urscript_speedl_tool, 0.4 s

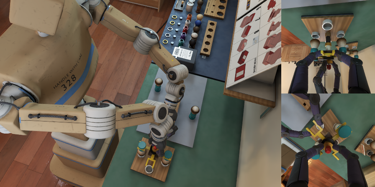R 90 995 361, 0 100 0, 44 0 -90, 21, tips 0 -19 146, 0 19 146. L 112 1022 424, -26 67 -69, 94 1 -35, 29, tips 0 23 146, 0 -23 146. Base. Camera 1151, 2 84 54, 100 -2 0

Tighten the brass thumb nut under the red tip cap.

speedl(in_tool([-0.001, 0.001, 0.000, 0.01, 0.01, 1.05]), a=5) # right
rq_move(242) # right
set_thumb([0.000, 0.000, 0.000]) # right
set_index([0.000, 0.000, 0.000]) # right
speedl(in_tool([0.000, 0.000, 0.000, 0.00, 0.00, 0.00]), a=5) # left
rq_move(226) # left
set_thumb([0.000, 0.000, 0.000]) # left
set_index([0.000, 0.000, 0.000]) # left
set_base([0.000, 0.000, 0.000])
